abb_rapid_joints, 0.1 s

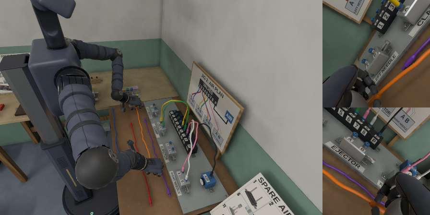R joints -15 91 -50 125 -22 -42 116, 310 -403 44, 6 -1 -100, 99 -15 6, 1, tips 18 34 106, 19 56 108, 7 45 63, -10 42 56, -22 41 51. L joints 69 22 -124 118 11 -93 100, 404 94 51, 16 31 -94, -97 21 -10, 1, tips 18 -34 106, 19 -57 108, 6 -44 68, -10 -41 60, -21 -41 54. Torso joints 788. Base. Camera 97 -815 843, 38 68 -63, 89 -46 4
T_ROB_R: MoveAbsJ [-15.3,91.1,-49.6,124.6,-22.5,-42.3,115.8], vmax, fine, tool0;
T_ROB_R: g_MoveTo 1.0;
T_ROB_R: Set_thumb [17.6,34.2,106.3];
T_ROB_R: Set_index [18.5,55.5,108.4];
T_ROB_R: Set_middle [6.8,44.9,63.2];
T_ROB_R: Set_ring [-9.6,41.8,56.2];
T_ROB_R: Set_little [-21.8,41.4,51.2];
T_ROB_L: MoveAbsJ [69.3,22.0,-124.2,117.8,11.3,-93.2,100.2], vmax, fine, tool0;
T_ROB_L: g_MoveTo 1.4;
T_ROB_L: Set_thumb [17.8,-34.2,106.0];
T_ROB_L: Set_index [19.1,-57.0,107.7];
T_ROB_L: Set_middle [6.3,-44.2,67.5];
T_ROB_L: Set_ring [-10.3,-41.4,59.9];
T_ROB_L: Set_little [-21.4,-40.7,54.1];
Set_torso [787.8];
Set_base [0.0,0.0,0.0];

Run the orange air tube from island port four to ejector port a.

T_ROB_R: MoveAbsJ [-12.2,86.5,-46.8,121.3,-21.9,-42.5,112.9], vmax, fine, tool0;
T_ROB_R: g_MoveTo 0.2;
T_ROB_R: Set_thumb [17.8,39.8,104.0];
T_ROB_R: Set_index [19.6,49.2,105.0];
T_ROB_R: Set_middle [6.8,45.0,63.2];
T_ROB_R: Set_ring [-10.6,43.0,55.6];
T_ROB_R: Set_little [-21.2,40.8,51.6];
T_ROB_L: MoveAbsJ [70.8,22.5,-123.5,116.6,9.7,-93.3,100.6], vmax, fine, tool0;
T_ROB_L: g_MoveTo 0.0;
T_ROB_L: Set_thumb [17.7,-35.6,104.9];
T_ROB_L: Set_index [19.5,-54.9,106.6];
T_ROB_L: Set_middle [6.3,-44.2,67.7];
T_ROB_L: Set_ring [-10.0,-41.1,60.1];
T_ROB_L: Set_little [-20.9,-40.8,54.1];
